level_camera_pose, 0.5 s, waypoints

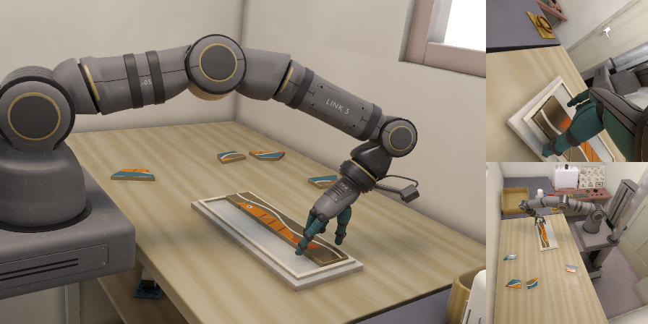R 162 400 770, -10 98 15, -84 0 -55, 51, tips 13 -5 105, 12 82 105, 5 36 58. Base. Camera 431, 3 33 95, 100 -8 0
R541600442490598515416500445051t500500500i500500500m500500500 B500500500

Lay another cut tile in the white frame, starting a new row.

R541592442490598515416500445051t500499500i500501500m500500504
